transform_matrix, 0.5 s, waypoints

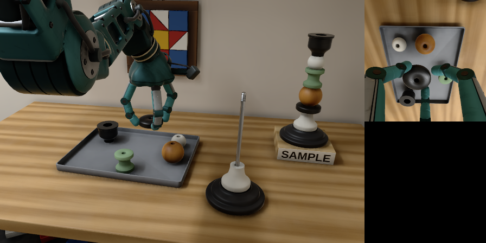R 598 71 952, 1 0 -100, -92 39 -1, 49, tips 0 -38 152, 19 11 149, -34 19 152. Base. Camera -19 -210 1249, 87 30 -40, 33 -95 1
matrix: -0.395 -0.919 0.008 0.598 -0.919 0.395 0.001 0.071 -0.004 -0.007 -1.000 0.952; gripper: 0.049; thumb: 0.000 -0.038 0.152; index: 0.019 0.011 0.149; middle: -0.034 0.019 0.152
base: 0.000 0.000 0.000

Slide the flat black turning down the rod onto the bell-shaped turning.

matrix: -0.540 -0.842 0.002 0.566 -0.842 0.540 -0.008 -0.065 0.006 -0.006 -1.000 1.082; gripper: 0.035; thumb: 0.000 -0.025 0.149; index: 0.018 0.011 0.148; middle: -0.018 0.010 0.148
